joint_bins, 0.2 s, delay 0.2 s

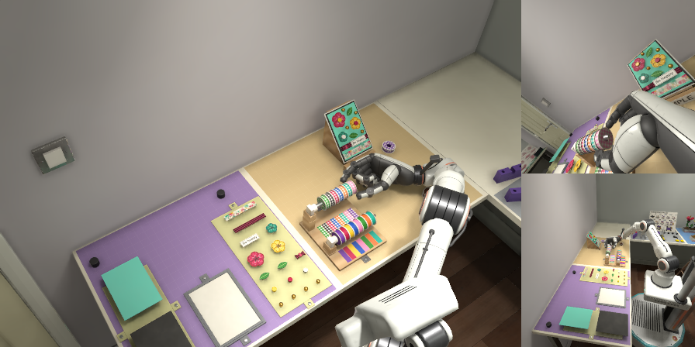R joints 50 53 78 27 126 -93, 569 -221 900, -14 98 -14, 99 14 0, 33, tips 21 28 177, 21 103 178, 9 62 94, -15 61 83, -32 58 74. Torso joints 384. Base. Camera -205 461 2147, 58 -27 -77, -43 -90 0

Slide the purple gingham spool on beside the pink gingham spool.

130 132 118 124 133 129 60 128 128 128 128 128 128 128 128 129 128 130 131 128 129 129 128 128 128 128
